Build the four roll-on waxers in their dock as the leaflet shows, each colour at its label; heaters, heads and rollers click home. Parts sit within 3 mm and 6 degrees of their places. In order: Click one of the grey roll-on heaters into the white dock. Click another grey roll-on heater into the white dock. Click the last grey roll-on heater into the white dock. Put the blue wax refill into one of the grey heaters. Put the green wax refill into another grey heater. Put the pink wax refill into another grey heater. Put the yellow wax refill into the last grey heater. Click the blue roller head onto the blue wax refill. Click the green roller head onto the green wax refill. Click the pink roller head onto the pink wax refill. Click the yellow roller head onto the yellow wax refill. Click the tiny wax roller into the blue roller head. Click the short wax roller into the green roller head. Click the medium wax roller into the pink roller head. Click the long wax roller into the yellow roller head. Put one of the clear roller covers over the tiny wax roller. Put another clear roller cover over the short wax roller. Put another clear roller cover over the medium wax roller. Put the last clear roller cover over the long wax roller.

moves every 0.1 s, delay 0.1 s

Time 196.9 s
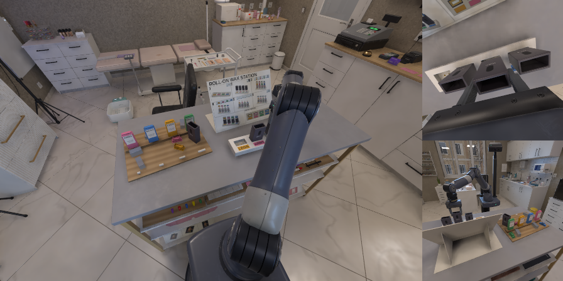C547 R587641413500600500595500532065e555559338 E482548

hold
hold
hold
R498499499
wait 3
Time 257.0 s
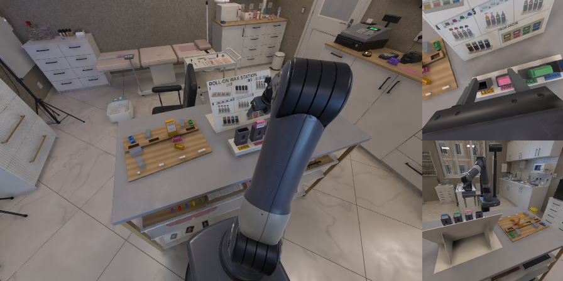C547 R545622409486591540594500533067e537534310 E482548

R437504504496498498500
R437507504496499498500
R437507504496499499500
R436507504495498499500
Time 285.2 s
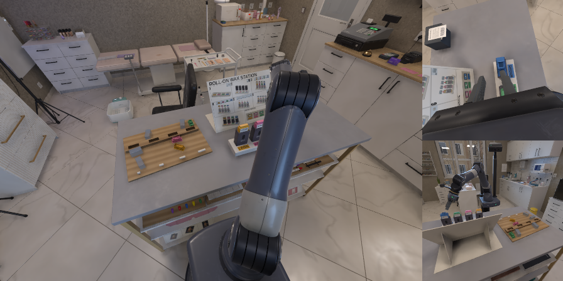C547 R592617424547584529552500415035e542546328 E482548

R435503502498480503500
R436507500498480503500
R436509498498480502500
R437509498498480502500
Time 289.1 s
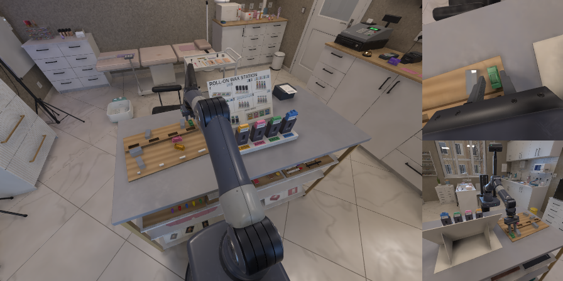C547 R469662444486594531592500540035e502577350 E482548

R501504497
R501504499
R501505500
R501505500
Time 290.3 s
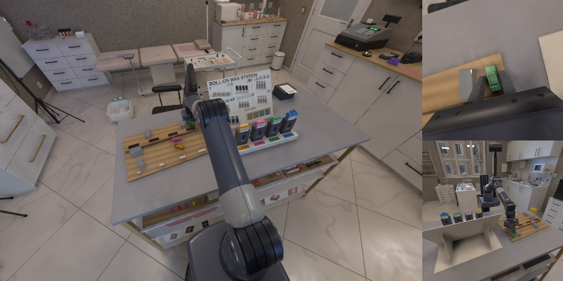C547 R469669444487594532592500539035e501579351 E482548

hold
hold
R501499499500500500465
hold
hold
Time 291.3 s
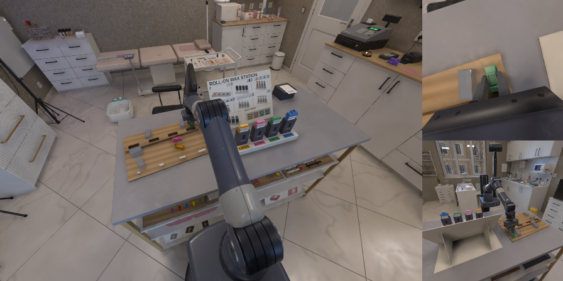C547 R469669444487594532592500539021e501579351 E482548

R501488499
R503476498500501500500
R508464493500503500500
R515458487500506500500
R527458478500512500500
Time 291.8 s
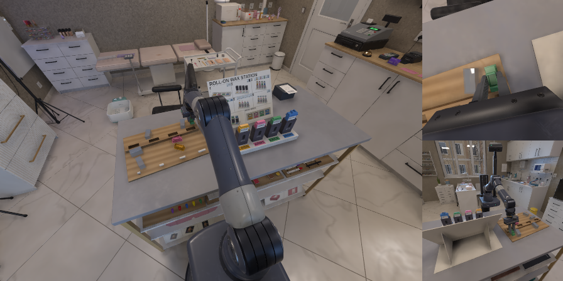C547 R471658442488594532593500536021e503569346 E482548

R537464470500517500500
R544473465500519500500
R548480464499520500500
R553484467499522500500
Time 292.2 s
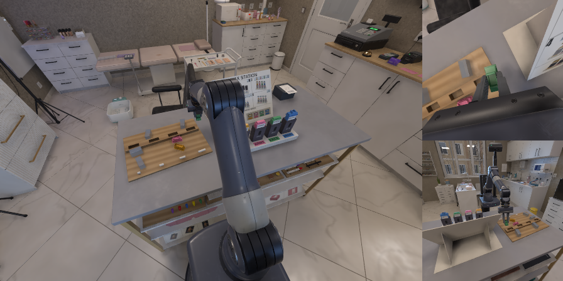C547 R490643427497594535600500508021e511550333 E482548

R557485472499523499500
R559485478499524499500
R561485484500524500500
R563485488500524500500
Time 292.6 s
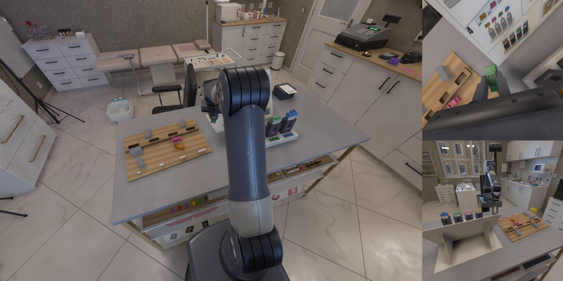C547 R511638418508594534598500478021e520541324 E482548

R564485492500523500500
R564484495500524500500
R563484497500524499500
R562484499500523499500
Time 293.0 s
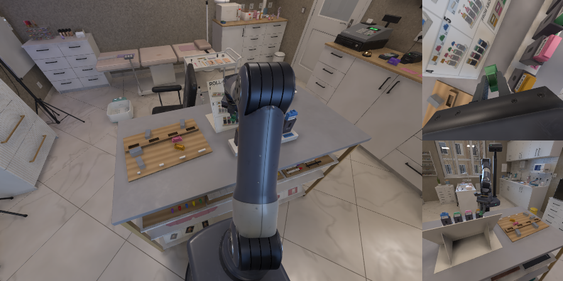C547 R538631415518594529584501445021e528539321 E482548

R562485499500523500500
R561485499500523500500
R561486498500524499500
R556490498500522499500
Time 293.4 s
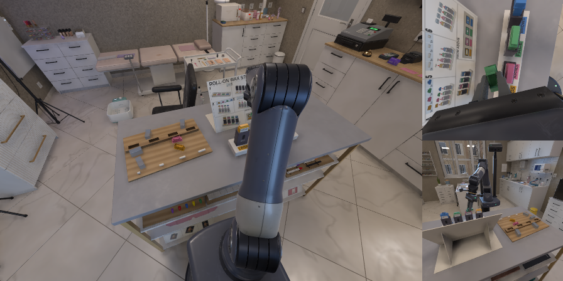C547 R568624415528594520556500417021e536542324 E482548

R550493497500520500500
R540499497500516500500
R531505498500513499500
R517510498500507499500
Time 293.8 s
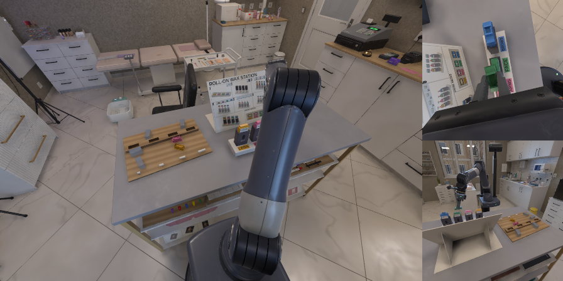C547 R585623414532594512536500407021e543546328 E482548

R505512499500502500500
R500507499
R500502499
hold
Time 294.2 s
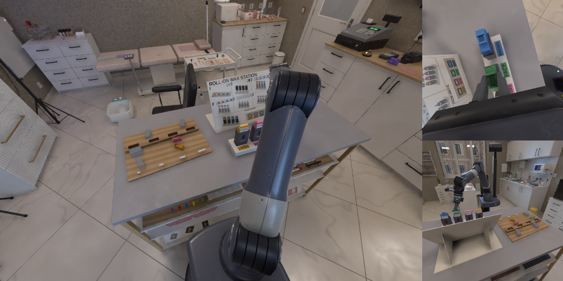C547 R588627414532594511532500405021e544547329 E482548

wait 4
R499500499
hold
hold
hold
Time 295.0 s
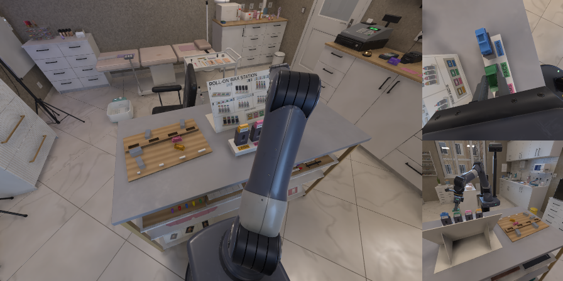C547 R587627414532594511532500405021e544547329 E482548

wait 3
R500500500
R499503500
R499505500
R499505499
R500505499
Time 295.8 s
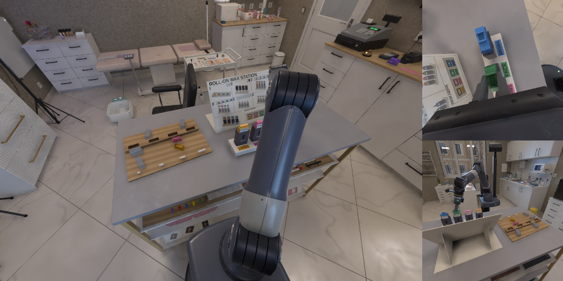C547 R587629414532594511532500405021e544548330 E482548

R500505499
R500505499
R500504499
R500505499
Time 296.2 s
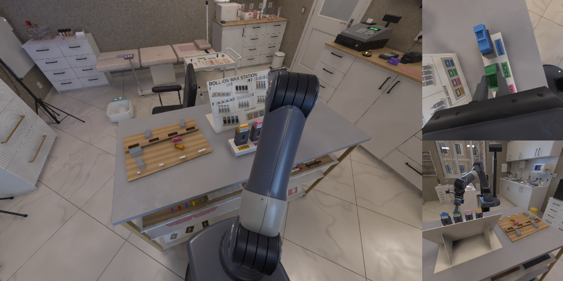C547 R587631414533594511532500405021e544548331 E482548

R500507499
R499508499
R499510499
R500512499
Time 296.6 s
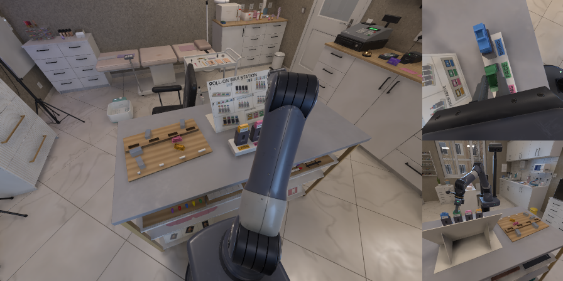C547 R587632414533594512532501405021e544548331 E482548

R500513499
hold
R500508499
R500506499
R500503499
R499501499
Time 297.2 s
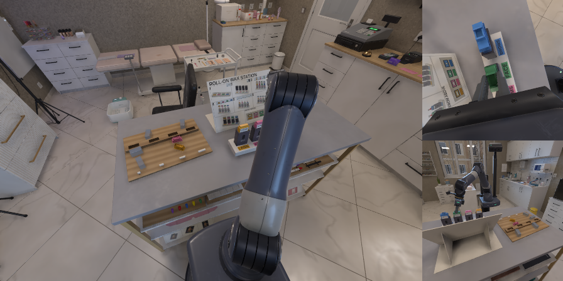C547 R587633414533594511532500405021e545549331 E482548

R499499499
R499498499
hold
hold
R500499499500500500514
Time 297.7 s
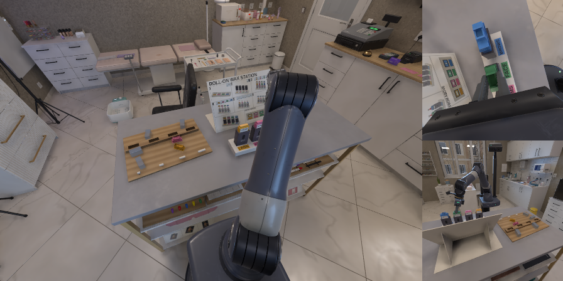C547 R587633414533594511532500405021e544549331 E482548

hold
hold
hold
R500499499
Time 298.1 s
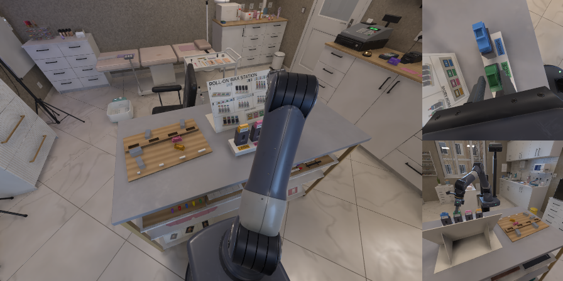C547 R587633414533594511532500405035e544549331 E482548

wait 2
R500488499500500500533
R497476499
R483470501500495501500
R466473504499489502500
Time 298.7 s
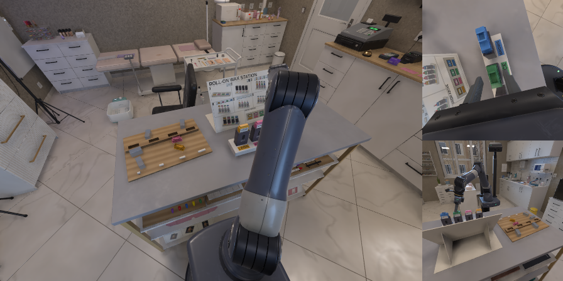C547 R582623415531594512537500407060e543546329 E482548

R450487505499485503500
R438501505498482504500
R436511504497481504500
R435516504497480504500
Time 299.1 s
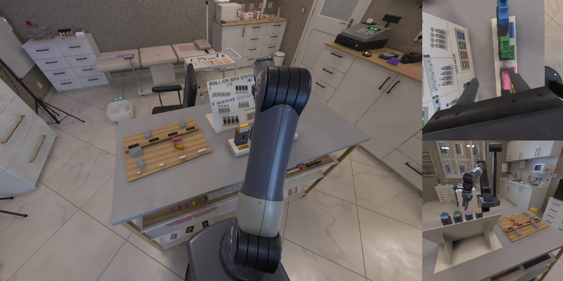C547 R556624417522596516560499420068e534543327 E482548

R437518502497480504500
R437519500497481504500
R437519498497481503500
R436519497497480503500
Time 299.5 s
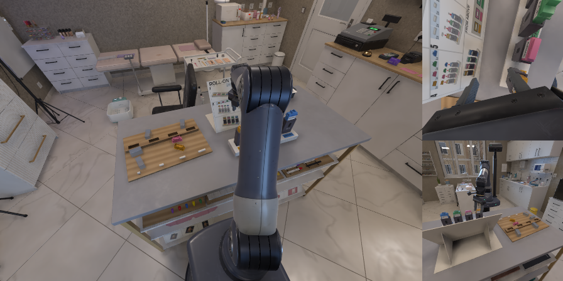C547 R532632418514598517579499438068e525544328 E482548

R437518496497480503500
R437518495496480503500
R438519493495480502500
R438519492495479502500
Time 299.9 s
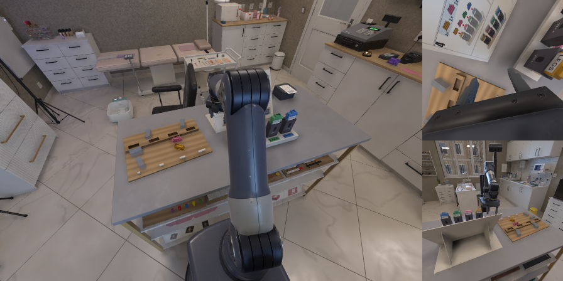C547 R504640416506599514594499465068e515548331 E482548

R439518491496479502500
R439519491496479502500
R439519490495479501500
R441520490495479500500
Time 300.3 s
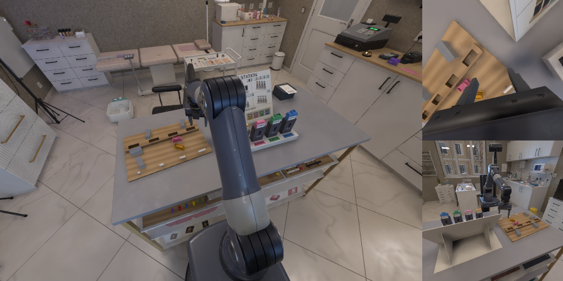C547 R474650412501600507600499500068e504554335 E482548

R446519490496480500500
R452518490496482500500
R462516492497485500500
R471516494497488500500
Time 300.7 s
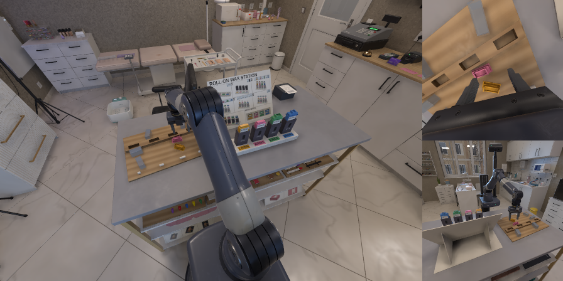C547 R456657409501600502597499523068e492564339 E482548

R483515497498493501500
R494513498500497501500
R500507499
R501502499500500500500
